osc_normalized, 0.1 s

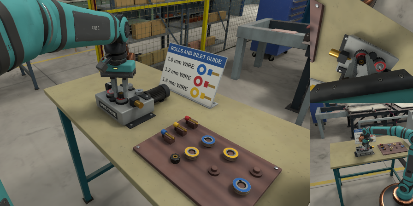R 427 395 82, 0 0 -100, -74 67 0, 25. Camera 174 -250 443, 45 73 -51, 85 -53 -2

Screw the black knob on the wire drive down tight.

[0.004, 0.004, 0.000, -0.001, 0.003, -0.331, 1.00]
